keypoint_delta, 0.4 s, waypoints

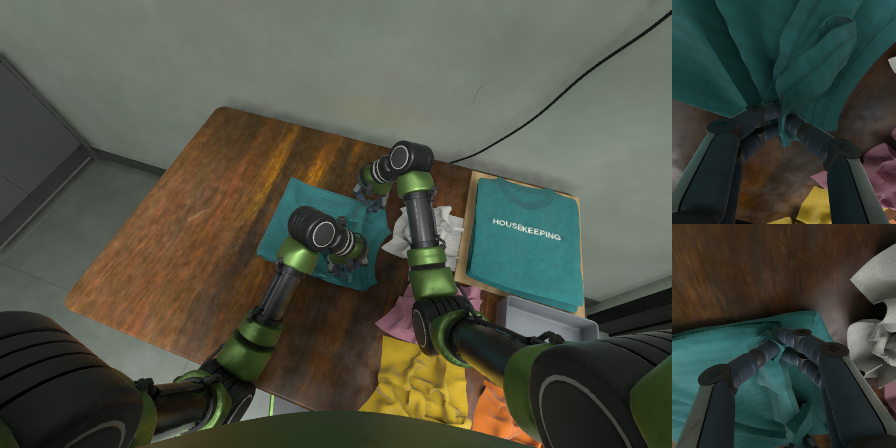R 99 732 482, 0 100 0, 91 0 -42, 0, tips 0 -13 143, 12 1 146, -12 3 146. L 27 733 288, 0 100 0, 100 0 7, 0, tips 0 8 145, 12 -10 146, -12 -9 147. Base. Head 0 60. Camera 778, 0 87 50, 100 0 0

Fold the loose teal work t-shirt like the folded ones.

R501503499483501508518500491t500489502i500520500m500519501 L501503500520499501481499498t500515500i500487500m500486499 B500500500 E501500
